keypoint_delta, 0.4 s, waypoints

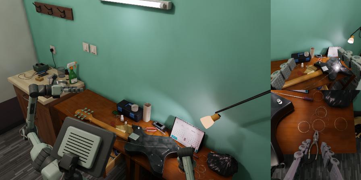R 323 936 676, 28 93 25, 66 0 -75, 33. L -316 599 985, 85 21 48, 52 -37 -77, 116. Camera 1788, 2 52 86, 100 -3 0

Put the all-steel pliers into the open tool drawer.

R501502502492501504504501490
